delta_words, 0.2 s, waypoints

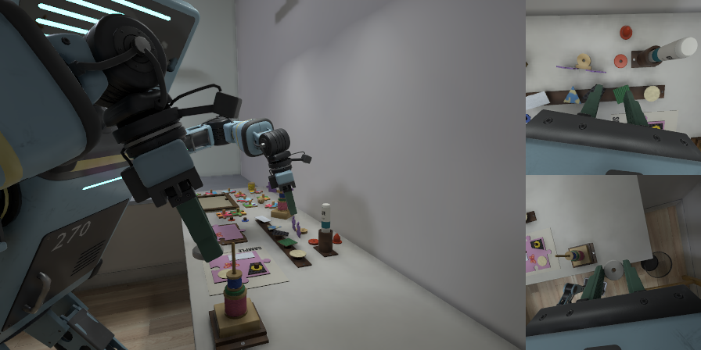R -67 131 319, 35 93 11, 29 0 -96, 35. L 83 248 850, 24 97 1, 3 0 -100, 39. Base. Camera 359, 0 17 99, 100 2 0

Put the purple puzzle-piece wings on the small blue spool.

R right 0 close 4 L right 24 down 14 away 44 ccw 2 tipleft 1 B500500500
